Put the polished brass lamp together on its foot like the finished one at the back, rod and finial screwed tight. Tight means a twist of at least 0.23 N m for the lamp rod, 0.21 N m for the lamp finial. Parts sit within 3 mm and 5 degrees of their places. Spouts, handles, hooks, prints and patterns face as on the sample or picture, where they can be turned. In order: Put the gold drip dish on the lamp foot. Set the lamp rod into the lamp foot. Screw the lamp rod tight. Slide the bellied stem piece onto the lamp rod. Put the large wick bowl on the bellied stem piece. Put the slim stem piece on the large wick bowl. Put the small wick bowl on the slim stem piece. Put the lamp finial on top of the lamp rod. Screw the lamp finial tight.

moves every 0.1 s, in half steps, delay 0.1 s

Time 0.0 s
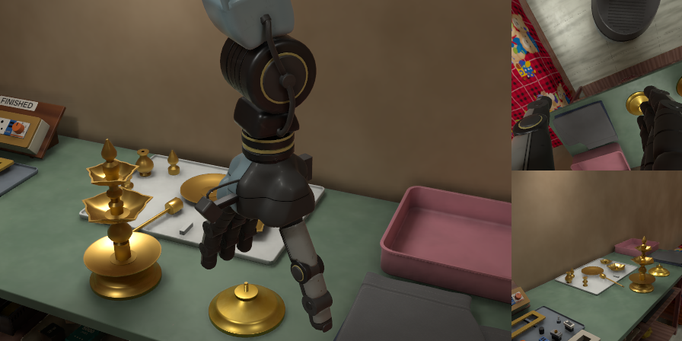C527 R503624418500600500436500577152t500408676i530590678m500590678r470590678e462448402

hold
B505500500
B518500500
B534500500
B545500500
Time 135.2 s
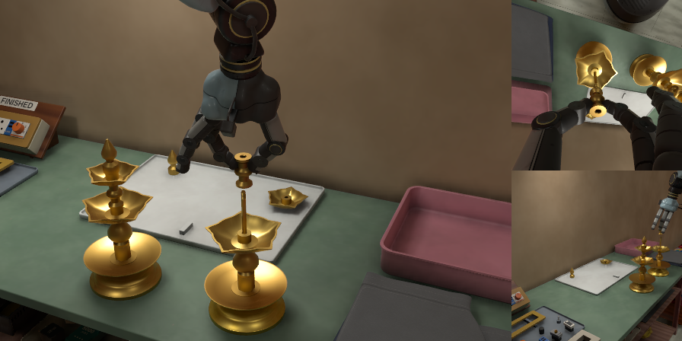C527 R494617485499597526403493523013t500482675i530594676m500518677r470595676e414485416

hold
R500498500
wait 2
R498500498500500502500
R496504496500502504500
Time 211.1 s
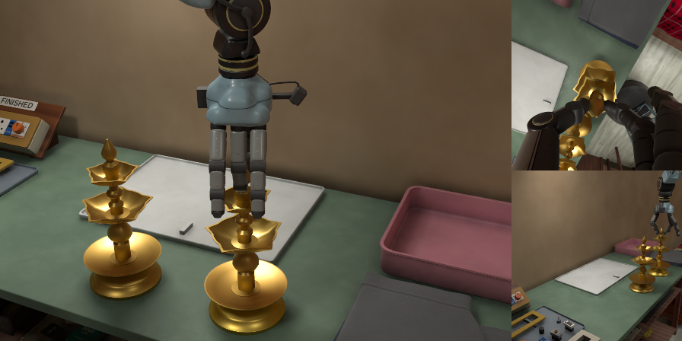C527 R493623485500600500494500400020t500477675i530596676m500520677r470595676e402493449

R500518498500512500500
R500518498498512500500
R500516498500510502500
R502500500500498500500
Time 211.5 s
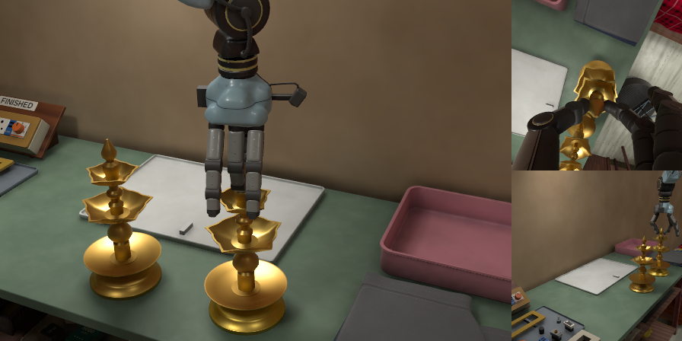C527 R493623485501600500486500401020t500477675i530596676m500520677r470595676e401494450

hold
hold
hold
hold
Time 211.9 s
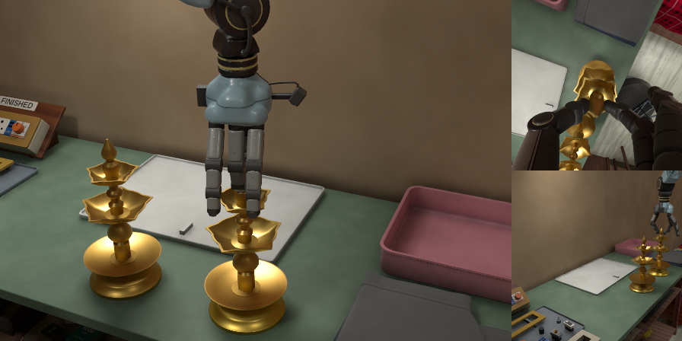C527 R493623485501600500488500401020t500477675i530596676m500520677r470595676e401494449

Rt500523490i500499500m500465483
Rt500509497m500486495
Rt500499500i500501500m500499500
R502502500500498500500i500501500m500500501
R502494500t500499500m500499500
R500484500m500500499
R498464498502496500500t500498500m500501499
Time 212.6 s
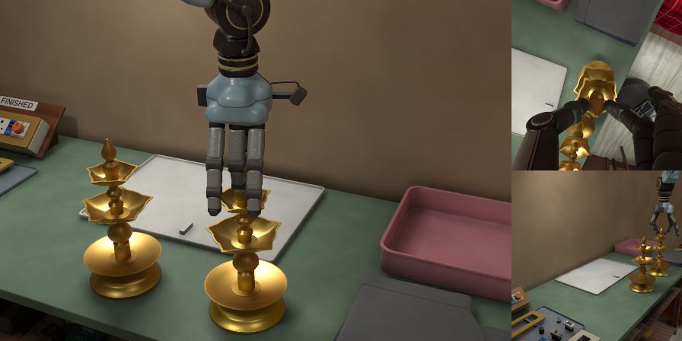C527 R493622485501600499489500401025t500475675i530596676m500523678r470595676e401493448

R496446496502492500500t500493500i500508496m500506499r500508496
R493428491500486500500t500489500i500516491m500510500r500518490
R483420486500482500500t500487500i500517490m500512500r500520488
R472418479500482500500t500487501i500514490m500512501r500518488
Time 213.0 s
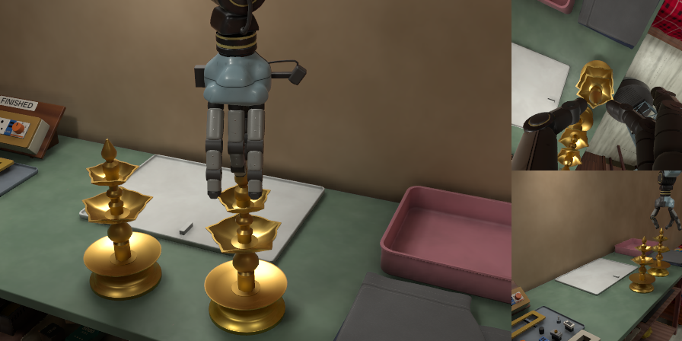C527 R493613484501600500494500400036t500470675i530604673m500528677r470603672e399490441

R463426468500482500500t500487500i500511492m500512500r500513491
R461442466500482502500t500490500i500510492m500510500r500508493
R465458471498482502500i500508494
R472472477498486502500r500503497
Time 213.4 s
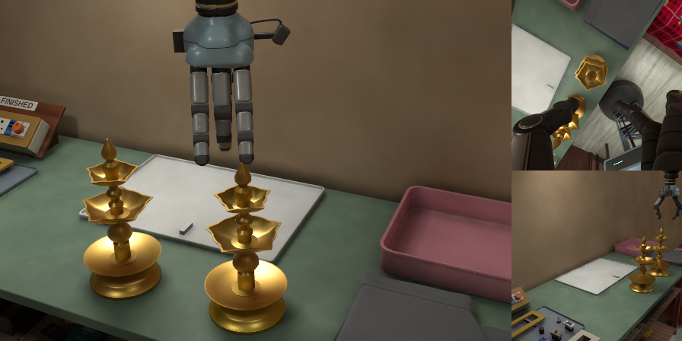C527 R485597478501600501508501400066t500454676i530622660m500544678r470622660e395483418

R481484486500490500500i500502498
R491492493r500505496
R498498498i500502498r500505496
Ri500503497r500503497
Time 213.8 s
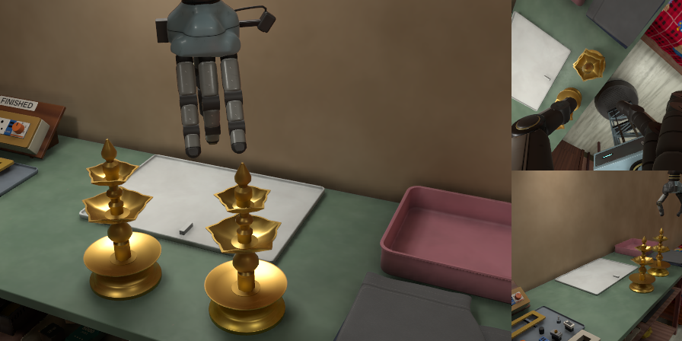C527 R482593475501600501514501401069t500453676i530623659m500545678r470622659e394482411

Rr500501499
hold
Rr500503498
hold
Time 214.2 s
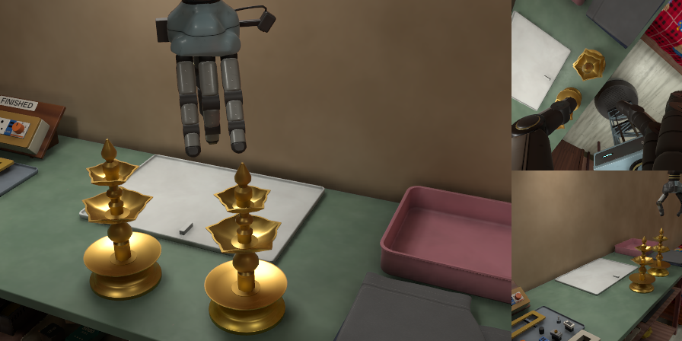C527 R482593476501600501514501401070t500452676i530622659m500545678r470624658e394482412

Rr500501499
hold
hold
hold
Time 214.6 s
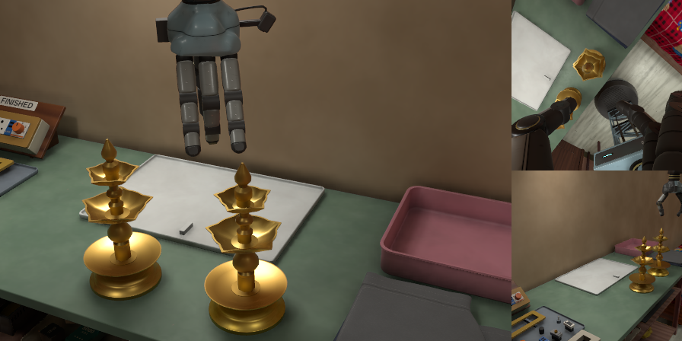C527 R482593476501600501514501401070t500452676i530622659m500545678r470625657e394482412

hold
hold
hold
hold
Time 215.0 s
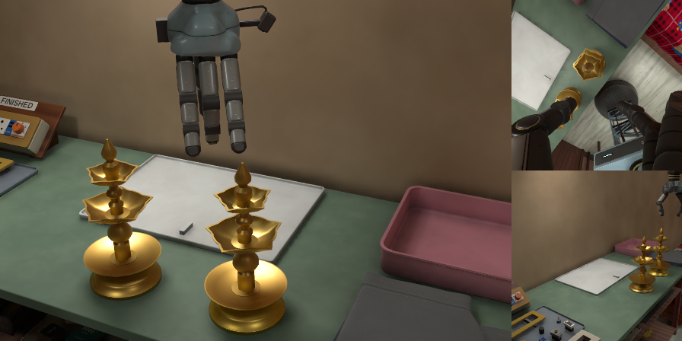C527 R482594476501600501514501401070t500452676i530622659m500545678r470625657e394482412

done
